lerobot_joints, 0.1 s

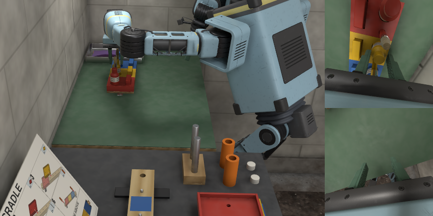R joints 121 -9 -85 111 -99 91 -95, 300 141 141, 21 15 -97, 57 -82 0, 54. L joints 120 58 -93 92 -89 90 -12, 536 368 101, 0 1 -100, 73 69 0, 38. Torso joints 408. Base. Camera -816 1535 898, 58 -64 -50, -73 -68 3
{"right_j1.pos": 120.8, "right_j2.pos": -9.1, "right_j3.pos": -85.1, "right_j4.pos": 111.0, "right_j5.pos": -99.5, "right_j6.pos": 91.2, "right_j7.pos": -94.7, "right_grip.pos": 49, "left_j1.pos": 119.6, "left_j2.pos": 57.6, "left_j3.pos": -92.7, "left_j4.pos": 92.3, "left_j5.pos": -88.6, "left_j6.pos": 90.0, "left_j7.pos": -11.9, "left_grip.pos": 35, "t1.pos": 407.7, "forward.pos": 0.0, "left.pos": 0.0, "turn_left.pos": 0.0}

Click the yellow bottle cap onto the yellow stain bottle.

{"right_j1.pos": 120.7, "right_j2.pos": -9.1, "right_j3.pos": -85.1, "right_j4.pos": 111.0, "right_j5.pos": -99.5, "right_j6.pos": 91.2, "right_j7.pos": -94.7, "right_grip.pos": 49, "left_j1.pos": 119.7, "left_j2.pos": 57.6, "left_j3.pos": -92.6, "left_j4.pos": 92.3, "left_j5.pos": -88.5, "left_j6.pos": 90.2, "left_j7.pos": -11.9, "left_grip.pos": 35, "t1.pos": 407.7, "forward.pos": 0.1, "left.pos": 0.1, "turn_left.pos": 0.0}
